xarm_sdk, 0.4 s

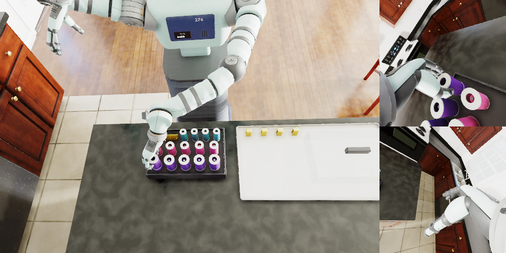R 327 -358 466, 0 0 -100, 83 -56 0, 81, tips 13 -10 103, 18 89 104, 3 90 105. L 583 -150 117, 0 0 -100, -89 46 0, 33, tips 13 -17 104, 18 -62 105, 4 -63 105. Base. Camera 952 82 1046, -47 -9 -88, -2 100 -10
right.set_servo_cartesian([327.4, -357.7, 465.5, -179.9, -0.2, 55.7])
right.set_gripper_position(850)
right.move_thumb(12.6, -10.3, 103.3)
right.move_index(17.8, 89.0, 104.3)
right.move_middle(3.4, 89.6, 105.3)
left.set_servo_cartesian([582.6, -150.5, 117.3, -179.9, -0.2, -117.1])
left.set_gripper_position(349)
left.move_thumb(13.1, -17.0, 104.4)
left.move_index(18.3, -62.4, 105.4)
left.move_middle(3.5, -62.9, 105.2)
base.move(0.0, 0.0, 0.0)

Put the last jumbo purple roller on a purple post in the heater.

right.set_servo_cartesian([327.2, -358.0, 465.5, -179.9, -0.1, 55.7])
left.set_servo_cartesian([582.8, -150.1, 100.7, -179.8, -0.3, -117.1])
left.set_gripper_position(333)
left.move_thumb(13.1, -16.9, 104.4)
left.move_index(18.2, -62.5, 105.4)
base.move(0.0, -0.1, 0.0)
